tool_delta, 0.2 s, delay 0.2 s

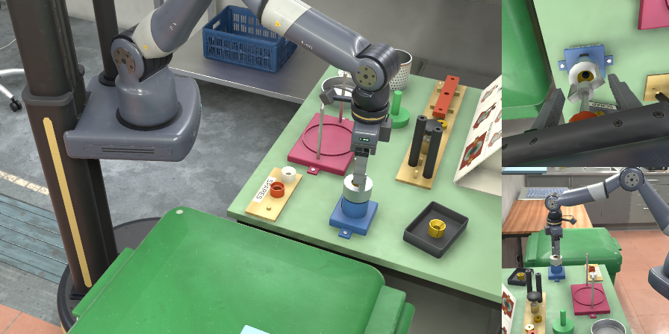R 218 778 964, 0 100 0, 24 0 97, 67. Base. Camera 1768, 0 63 78, 100 0 0

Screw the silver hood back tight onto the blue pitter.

R500500500500500460478 B500500500
